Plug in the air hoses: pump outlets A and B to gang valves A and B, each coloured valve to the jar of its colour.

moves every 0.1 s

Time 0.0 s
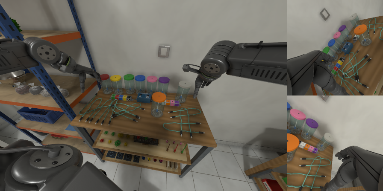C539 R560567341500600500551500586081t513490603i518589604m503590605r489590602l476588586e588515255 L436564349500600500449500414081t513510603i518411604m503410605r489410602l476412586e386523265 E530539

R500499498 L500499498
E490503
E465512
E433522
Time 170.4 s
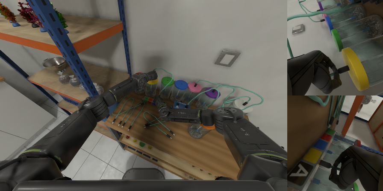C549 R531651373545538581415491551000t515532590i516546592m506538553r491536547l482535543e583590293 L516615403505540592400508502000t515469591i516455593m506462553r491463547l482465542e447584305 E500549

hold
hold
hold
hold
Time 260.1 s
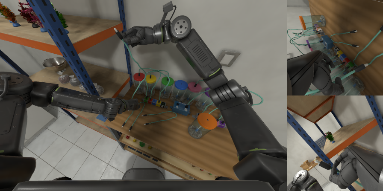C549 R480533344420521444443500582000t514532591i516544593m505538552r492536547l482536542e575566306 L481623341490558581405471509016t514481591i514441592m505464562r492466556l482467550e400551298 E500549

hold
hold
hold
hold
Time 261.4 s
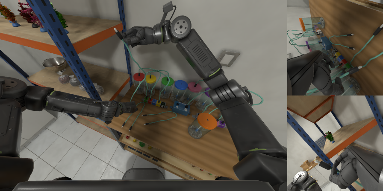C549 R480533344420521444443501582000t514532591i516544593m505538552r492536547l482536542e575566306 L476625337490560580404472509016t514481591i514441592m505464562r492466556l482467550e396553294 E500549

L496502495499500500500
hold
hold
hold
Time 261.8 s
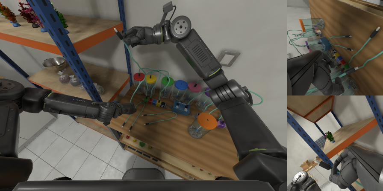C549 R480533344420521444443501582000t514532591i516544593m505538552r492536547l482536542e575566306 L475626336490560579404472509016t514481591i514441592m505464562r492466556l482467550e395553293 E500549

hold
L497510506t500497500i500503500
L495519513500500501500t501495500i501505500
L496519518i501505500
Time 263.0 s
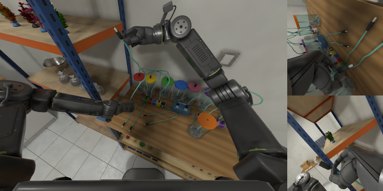C549 R480533344420521444443501582000t514532591i516544593m505538552r492536547l482536542e575566306 L474632343490560579405472509000t515472591i516455592m505464562r492466556l482467550e397556295 E500549

Lt500495500i501505499
Li501505498
Lt500495497i501506496r500500499
Lt502485491i503515489m500500498r500500497l500500498
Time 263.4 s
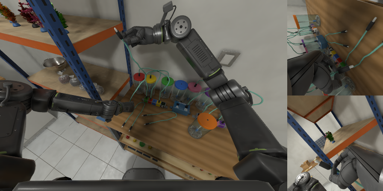C549 R480533344420521444443501582000t514532591i516544593m505538552r492536547l482536542e575566306 L474632343490560579405472509000t515471592i516456593m505464562r492466556l482467550e397556295 E500549

Lt503477484i505521481m500500497
Lt503475482i505523479l500500498
Lt503479487i505520484m500500497r500500498l501500498
Lt502484491i504516489r500500498
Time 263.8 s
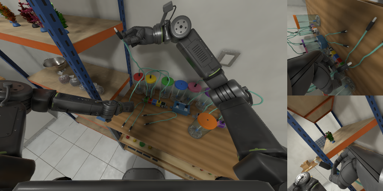C549 R480533344420521444443501582000t514532591i516544593m505538552r492536547l482536542e575566306 L474632343490560579405472509000t515470590i516456592m505464559r492466553l482467548e397556295 E500549

Lt501488494i503513492m500500497r500500498l501500498
Lr500500498l500500498
Lm500500497r500500498l500500498
Lt501487493r500500498l500500498
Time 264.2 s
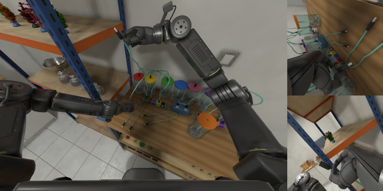C549 R480533344420521444443501582000t514532591i516544593m505538552r492536547l482536542e575566306 L474632343490560579405472509000t515471591i516456592m505464556r492466550l483467545e397556295 E500549

Lm500500498r500500498
R501500498501500500500 L500499499m500499498r500499498l500499499
R505503497504499498500 L498497501500500499500l500499499
R511508497507499495500 L496494502501500498500m500499499
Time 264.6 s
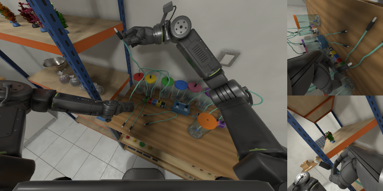C549 R480533344420522444443500582000t514532591i516544593m505538552r492536547l482536542e575566306 L474632343490561579405472510000t515471591i516456592m505463553r492466548l482466544e397556295 E500549

R516516498511498491500e512497496 L497490503503501497500r499499499l500499499
R519525500514498488500e514498495 L501486503504501496500
R522531502517497486500e514498495 L506483503505502496500
R524536505518497486500t502517489i504482485l500499501 L510481503505502496500r500499499
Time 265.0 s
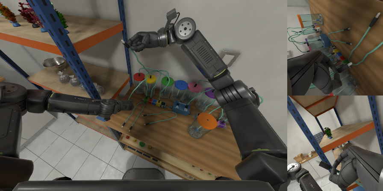C549 R486542344425540448441495580000t514532591i516544593m505538552r492536547l482536542e580566304 L474628345493558581404475510000t515471591i516456592m505462553r491465547l482465543e395556293 E500549

R525538507518497486500 L512481502505502496500
R526539509518497486500 L514482501505502496500i503513491
R527537510518497485500 L515484501505502495500t501486493
R528536511518497485500t502516490i504483486 L517486500505502495500t501486492i503514490
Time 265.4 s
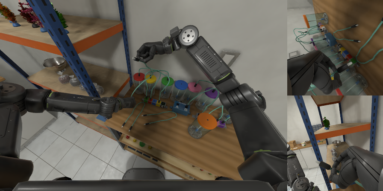C549 R495556347435562456437488576000t515532591i516544593m505539552r492536547l481535543e584568301 L478622346498553584403480511000t515471591i516456592m505462553r492464547l482465543e394556293 E500549

R529534512519497485500t503518487i505481483 L518488500505502495500t501485492e506504505
R530532513519497486500 L518490499505502496500i503515489e506506505
R532529514519498486500t502516490i504483486 L519494499505503496500t501484491e507510505
R533526515518498486500 L519496498505503496500e509514505
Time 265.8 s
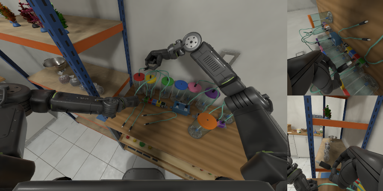C549 R504567352447579468432484572000t514532591i516543593m505539552r492536547l481535543e589569299 L484619346502549587402484512000t515470591i516456592m505462553r492464547l482465543e396559294 E500549

R533523515518498486500 L518498499505503496500t502484490i504516488
R533521515519497486500 L518501499505502496500t502483490
R533518516519497486500 L518504500505502497500i504517487
R534516516519498486500 L518506500504502497500t502482490
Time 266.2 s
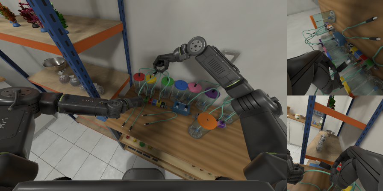C549 R518576359464592488427480565000t515532591i516544593m505539552r492536547l481535543e594569296 L491619346507544590402488514000t515470590i516456592m506462553r492464547l482465543e399564296 E500549

R535513517519498486500 L518508500504503497500t502482489
R536511516519498486500 L518510500504503497500i504518486
R536508516519498486500 L518512501503503497500t502481489
R535506516519498486500e512497491 L517513503503502497500t502481488
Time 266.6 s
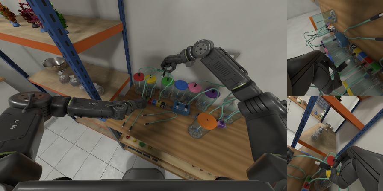C549 R531581366479598508422479558000t515532591i516544594m505539552r492536547l481535543e598569292 L497622347512540591402490517000t515470590i516456592m505462553r492464547l482465543e403571297 E500549

R535505517519499487500e512496491 L517514504503502497500t502480488i504519485
R535504517519499487500 L517516505503503498500
R534503517519499486500t503516490i505482484m500499500 L516517507503503498500t502482489i504518486
R534502516519499486500t503519487i505479481 L516517508503503498500t501486493i503514491m500499499r500499499
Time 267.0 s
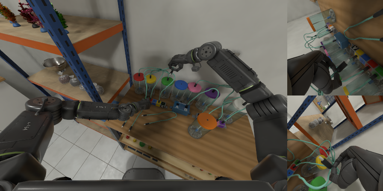C549 R543582373495595530417479552000t514532591i516544594m505538552r492536547l481535543e602568289 L503627349515536592402492519000t515470590i516456592m505462553r492464547l482465543e408578298 E500549

R533502515519499486500 L516517510502503498500t501488494i503513492r500499500
R532502515520499487500 L516517512502503499500t501486493i503514491
R530503514520499487500t504522484i506478478 L516517515501503499500m500500501
R529505514520500487500t504524482i506476475 L516515517501503499500t502484490i504516488
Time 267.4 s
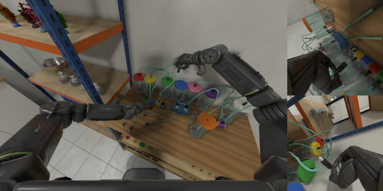C549 R555583379509586551413481546000t515532591i516544594m505538552r492536547l481535543e606568284 L509634354519534592403494523000t515470591i516456592m506461552r492463547l482465543e414585298 E500549

R527508513519500486500t505526478i507474471 L516513520501503499500t502482489i504518486e523515502
R525510512519500486500t506528475i508473468 L516511522501503499500t503480487i505519484e524515502
R521514510519500486500 L516509525501503499500t503478485i505521482e526515501
R518518509519500487500t505526477i508473469 L515507527t504476483i506522480e527516500
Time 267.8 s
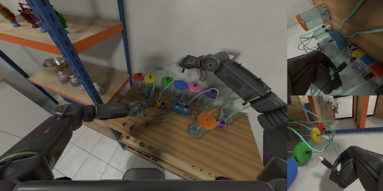C549 R565586384521570568411486542000t515535590i516544594m505538552r492536547l481535543e609571280 L515638362523533592404495526000t515470590i516456592m506462553r492463547l482465543e422590298 E500549

R514524507519501487500t505522482i507475473 L515504529501502499500e529515500
R511529505519501487500i506477478 L514501529e530513500
R506531502517500488500t506523480i507476475 L511500526
R502530501515500489500t504517487i505482484 L509500522
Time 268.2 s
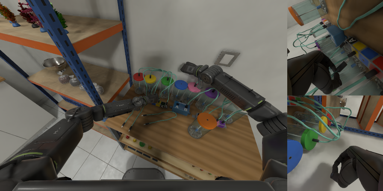C549 R569593387530552580409490541000t514537589i516541591m505538552r492536547l481535543e610577276 L520639371525532591404495528000t515470590i516456592m506462553r492463547l482465543e431595298 E500549

R500525499512500491500i504483485m500500501 L506501515
R499520499510501492500m500500502r500499501l501500501 L503501510t503480487i505520484m500500499
R499512498t504518485i505482483m500500501r499500500l501500500 Lt502483490i504517487
R499506498t504515488i505484486m500501498r499501498l500501499 Lt501487493i503513491r500500499l500499499
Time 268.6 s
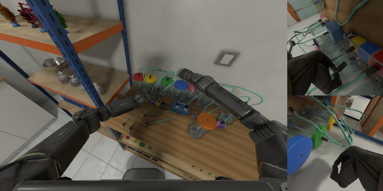C549 R570602387535536586408495540000t514536589i516541591m505537553r492536548l482535543e607585274 L522640376525532591404495528000t515470590i516456592m506462552r492463547l482465543e437597297 E500549

R499501498501500499500t503512490i504487489r500501498 Lt501488494i503513492
Rt502508493i503491492r500501498l500500498
Rt501504496i502495495m500501498r500501498l500501499 Ll500500501
Rt501499499i502500499l500501499 L500499499m500500501r500500501
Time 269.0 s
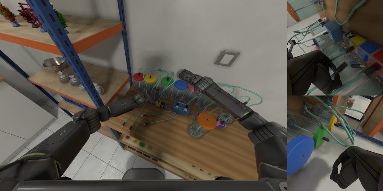C549 R570603387536535587408495540000t514535588i516541590m505539551r491537546l481536541e607586273 L522640377525532591404495528000t515470591i516456592m506462552r492464546l481464542e437597297 E500549

Rt501497501i501503501m501500500r500500499
Rt501497501m500499503r500499502l501499502
Ri500501500m500498505r500499504l501498503
R498499499t501509494i501491493m500499505r500498504l501498504
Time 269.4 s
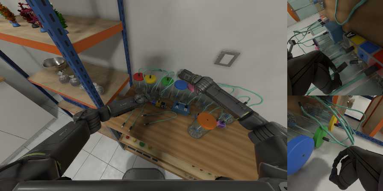C549 R570603387536535587408495540000t515532589i517544591m505538553r492536547l482535543e607586273 L523640377525532591404495528000t515470591i516456592m506462553r492464547l481464543e437597297 E500549

R497499499t504520486i504482484 L498497498
R497499500t505523482i506480481m500500499r500500499l500501500
Rt504518487i505484486l500501498
Rt503514491i504487490m500500498r500501498 L498499499
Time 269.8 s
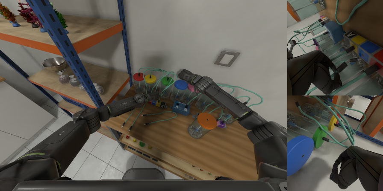C549 R570603388536535587408495540000t514534588i516542590m506537555r492535549l482535544e607586274 L522640377525532591404495528000t515470591i516456592m506462553r492464547l481464543e437597297 E500549

Rt502509493i503491493m500500498r500501498
Rt501504497i502496497m500500498r500501498l500501498
Rt500499500i501500500m500500498r500501498
Rt500497501i500502501m500501499r500501499l500500499
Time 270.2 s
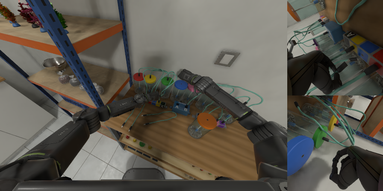C549 R570603388536535587408495540000t515534588i519542589m506537552r492536546l481536542e607586274 L522640377525532591404495528000t515470591i516456592m506462553r492464547l481464543e437597297 E500549

Rm500500502r500499502l501499502
Rt500500499i499500500m500500504r500499503l501498503
Rt502513492i502489491m500499504r500499504l501499503
Rt503517489i502485488r500500501 L498495496
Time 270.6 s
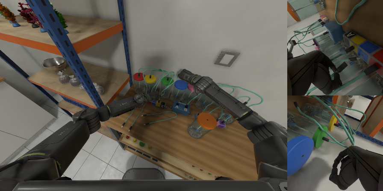C549 R570603388536535587408495540000t515532588i517543590m506537554r492536548l482534544e607586274 L522640377525532591404495528000t515470591i516456592m506462553r492464547l481464543e437597297 E500549

Rt501507496i501495495m500500503r500499502l500500502 L495486487499500499500
Rt500493502i500510501m500498503r500498503l500500503 L490475477498499498500
Rt499483503i498519503m500500506r500499503l500499502 L485464466496498496500
Ri498518503l500499502 L481457460495497495500t501485492i503515490
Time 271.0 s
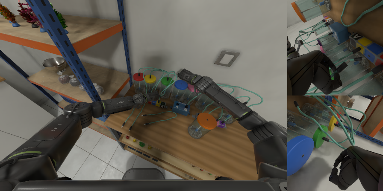C549 R570603388536535587408495540000t514531588i516547589m506536558r492534551l482534547e607586274 L520634372525533591404497527000t515470591i516456592m506462553r492464547l481464543e428588301 E500549

Rr500500502 L480453457493497494500t502483490i504517488
Rt500497500i499503500l500500501 L480450457492496493500t502481488i504518485
R499499498r500500502l500500501 L482448459491495492500t503479486i505520483
Rt501501500i500499500r500500502l500500501 L483445461489494490500t503477484i505522481
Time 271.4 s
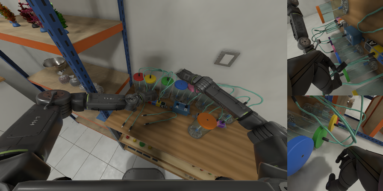C549 R570603388536535587408495540019t513518590i514561592m506537562r492534553l482533548e607586274 L514619358523538590403506523000t515470590i516456592m506462553r492464547l481464543e414572303 E500549

Rl500500501 L484443464488493489500t503476483i505522480e472462494
Rt500501500i500499500l501500501 L485441466487492487500e476463493
Ri500499500 L487440470486491486500
Rt500501500 L489441473485491485500
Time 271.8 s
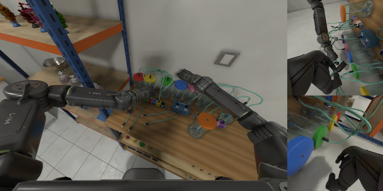C549 R570603388536535587408495540017t514519590i514560592m506537562r492534555l482533550e607586274 L508597345521549585403524510000t515470590i516456592m506462553r492464547l481464543e405560301 E500549

Ri500499500 L490443477484490485500
L492445481485490485500
L493448485485490485500
L495451488485491485500e493475494
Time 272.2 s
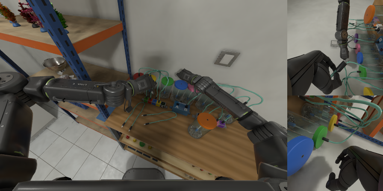C549 R570603388536535587408495540016t514519590i514559592m506537562r492534555l483533550e607586274 L505579339521560577409541493000t515470590i516456592m506462553r492464547l481464543e400551298 E500549

L496454491485490485500
L497456493485490485500
L497458495485490485500
L498459496485491485500
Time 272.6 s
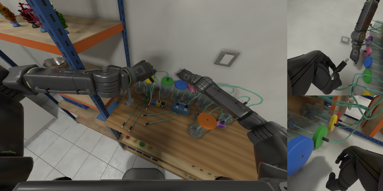C549 R570603388536535587408495540016t514519590i514559592m506537562r492534555l483533550e607586274 L504564336524570567419553474000t515470590i516456592m506462553r492464547l481464543e399543297 E500549

L499461497485490485500e502481498
L499463498485490486500
L500464499485490486500
L500465500485490485500
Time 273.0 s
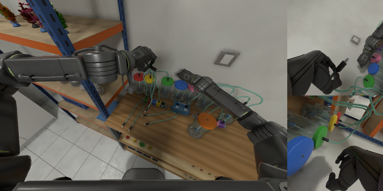C549 R570603388536535587408495540016t514519590i514559592m506537562r492534555l483533550e607586274 L504551335530577557433559455000t515470590i516456592m506462553r492464547l481464543e400537296 E500549

L501466501485490485500
L500468502486490485500
L501469502486490485500
L501470501485490485500
